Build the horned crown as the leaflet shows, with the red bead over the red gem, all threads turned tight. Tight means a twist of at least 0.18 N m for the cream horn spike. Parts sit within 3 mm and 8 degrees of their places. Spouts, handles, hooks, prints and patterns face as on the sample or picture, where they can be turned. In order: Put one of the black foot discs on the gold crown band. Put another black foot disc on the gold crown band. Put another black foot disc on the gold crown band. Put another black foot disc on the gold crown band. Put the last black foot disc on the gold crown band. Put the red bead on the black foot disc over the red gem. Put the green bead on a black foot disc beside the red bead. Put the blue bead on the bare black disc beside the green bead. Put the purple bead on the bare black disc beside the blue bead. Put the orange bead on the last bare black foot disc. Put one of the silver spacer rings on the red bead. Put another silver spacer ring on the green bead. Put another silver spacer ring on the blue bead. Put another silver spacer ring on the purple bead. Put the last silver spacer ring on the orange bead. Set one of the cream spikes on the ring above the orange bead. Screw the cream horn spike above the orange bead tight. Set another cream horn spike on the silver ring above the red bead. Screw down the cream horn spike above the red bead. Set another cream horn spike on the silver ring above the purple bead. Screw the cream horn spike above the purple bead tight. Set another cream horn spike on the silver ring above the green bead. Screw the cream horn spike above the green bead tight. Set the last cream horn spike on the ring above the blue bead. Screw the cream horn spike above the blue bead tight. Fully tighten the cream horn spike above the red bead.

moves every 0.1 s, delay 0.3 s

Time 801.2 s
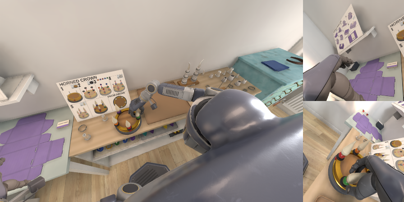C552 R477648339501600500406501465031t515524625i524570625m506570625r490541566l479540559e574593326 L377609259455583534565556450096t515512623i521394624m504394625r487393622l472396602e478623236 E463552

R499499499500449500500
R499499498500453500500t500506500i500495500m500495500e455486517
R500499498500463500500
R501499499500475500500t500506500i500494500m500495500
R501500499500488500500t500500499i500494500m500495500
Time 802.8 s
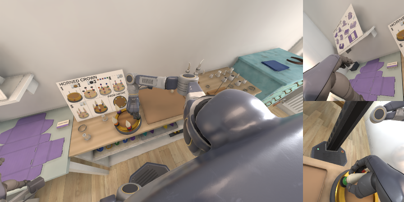C552 R477647339500600500492500400019t515530624i524564625m506564625r490540561l479540555e545585341 L377609259455583534566556450096t515512623i521394624m504394625r487393622l472396602e478623235 E463552

R500499499500551500500r500501498l500501498
R500499499500551500500
R500499499500550500500r499501499
R500500499500548500500e520518472
R500500499500547500500e510527471
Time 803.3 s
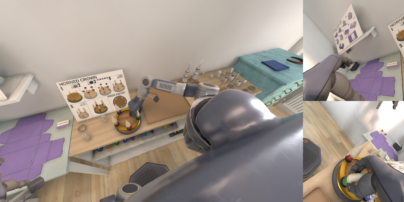C552 R476647339500600500417500445019t515530624i524564625m506564625r490541558l479541552e568592330 L377609259455583534566556450096t515512623i521394624m504394625r487393622l472396602e478624236 E463552

R500500499500546500500
R499500499500547499500
R499499499500550499500e475545469
R499499500501552500500
R500499500501552499500
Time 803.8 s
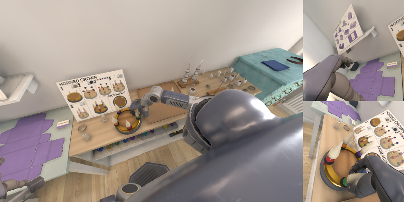C552 R476647339500600500405500531019t515530624i524564625m506564625r490542557l478541551e577603315 L377609259455583534566556450096t515512623i521394624m504394625r487393622l472396602e478624236 E463552

R500499500500547499500
R500500500500537499500e461518493
R501500499501524499500t502512497i499495499m500495499
R501499499501511499500t501501500i500499500m500499500
R501500499500503499500t501499500i500502500m500501500
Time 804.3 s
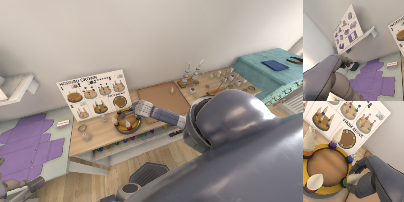C552 R476647339499600499468500595019t514529625i524563625m506563625r490542557l478541551e557625301 L377609259455583534566556450096t515512623i521394624m504394625r487393622l472396602e478624236 E463552

R501500499t501498500i500503500m500502500
Rt501497500i500504500m500504500
Rt501496500i500504500m500505500r500500502l500499502
Rm500503500r500497503
Rt500499500r500499506l500498505
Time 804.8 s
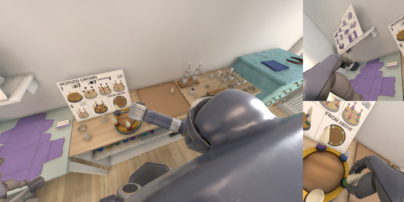C552 R476647339499600500490500599024t514526625i524566626m506565625r490542557l478541551e551627300 L377609259455583534566556450096t515512623i521394624m504394625r487393622l472396602e478624236 E463552

Rr500499504
hold
R500500499500495500500r500500502l501500502
R500499499500485500500r500500502
R501499500500473500500r500500502l501500502
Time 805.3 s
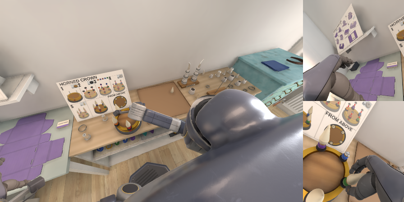C552 R476647339500600500490500599031t515523625i524569626m506569625r490540562l478539556e551627300 L377609259455583534566556450096t515512623i521394624m504394625r487393622l472396602e478624236 E463552

R501499500500460500500r500500502l500500502e541477514
R501500499500451500500r500500502
R501500498500448500500
R500499498500449500500
R500499499499452501500
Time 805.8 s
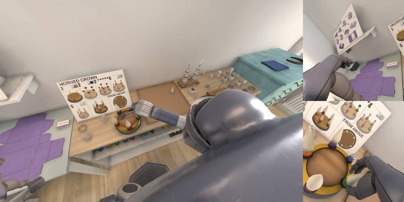C552 R476647340500600500452500588031t515523625i524569626m506569625r490540565l479539559e562622303 L377609259455583534566556450096t515512623i521394624m504394625r487393622l472396602e478624236 E463552

R500499500499453501500
R499498500500454501500e495470529
R498497500500454501500
R499498499500451501500
R499499499500449501500
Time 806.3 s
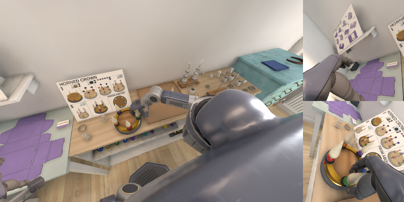C552 R477648339501600500401501514031t515523625i524570626m506569625r490540566l478539560e577598319 L377609259455583534566556450096t515512623i521394624m504394625r487393622l472396602e478624236 E463552

R499499498499449500500
R499499498500448500500e455487527
R499499499500448501500
R500499499500451500500t500506500i499495500m500495500e453485519
R500499498500460500500t500507500i499494500
